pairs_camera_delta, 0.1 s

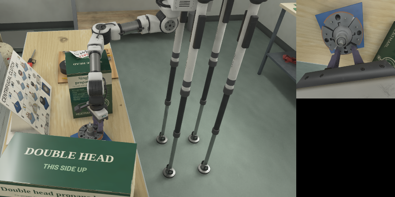R -235 128 1293, -7 76 64, -62 -54 57, 36. Base. Camera 1035, 6 -77 -64

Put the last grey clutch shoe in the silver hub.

position x=+0 y=+4 z=+2 grip=-11 | base forward=+0 left=+0 turn_left=+0.0
